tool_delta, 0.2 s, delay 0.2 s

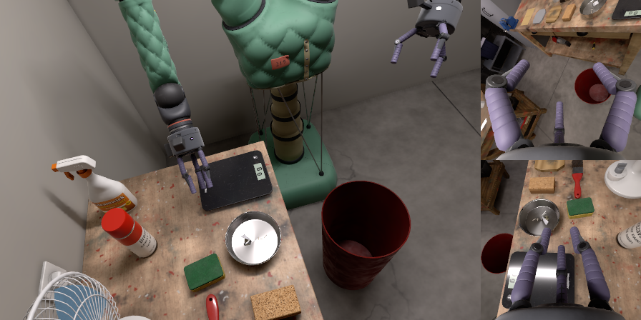R -222 683 417, 23 60 -77, -76 -38 -53, 37. L 325 549 601, -44 51 -74, -82 10 56, 102. Camera 1728, -14 81 57, 98 17 0

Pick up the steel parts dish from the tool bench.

R501493603505497486498 L500500500500500500500
